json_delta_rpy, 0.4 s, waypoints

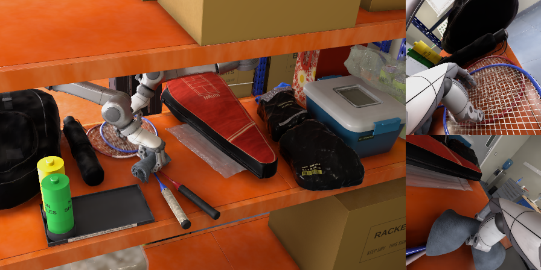R 679 -225 40, 6 5 -100, 67 74 8, 11, tips 15 29 135, 26 55 136, 5 56 138, -11 53 131. L 434 -226 31, 0 0 -100, -31 95 0, 63, tips 12 -11 134, 25 -90 135, 6 -91 135, -11 -91 132. Base. Camera 1938 -735 1064, -73 40 -55, 45 89 5

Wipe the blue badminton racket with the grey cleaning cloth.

{"right": {"position": {"x": 68.0, "y": -2.4, "z": -3.9}, "rotation": {"roll": 1.5, "pitch": -1.5, "yaw": -9.0}, "grip": 0.00, "thumb": {"thumb_x": 7.0, "thumb_y": 51.0, "thumb_z": -24.0}, "index": {"index_x": -8.9, "index_y": -28.9, "index_z": -15.0}, "middle": {"middle_x": 0.1, "middle_y": -18.5, "middle_z": -10.7}, "ring": {"ring_x": 0.1, "ring_y": -4.3, "ring_z": -2.2}}, "left": {"position": {"x": 1.0, "y": 1.6, "z": -5.4}, "rotation": {"roll": 0.1, "pitch": 0.2, "yaw": 0.3}, "grip": 0.59, "thumb": {"thumb_x": 0.0, "thumb_y": -2.0, "thumb_z": 0.1}, "index": {"index_x": 0.4, "index_y": 0.8, "index_z": 0.5}, "middle": {"middle_x": -0.2, "middle_y": 2.0, "middle_z": 0.5}, "ring": {"ring_x": 0.0, "ring_y": -0.2, "ring_z": 0.0}}, "base": {"forward": -0.1, "left": 0.0, "turn_left": 0.0}}
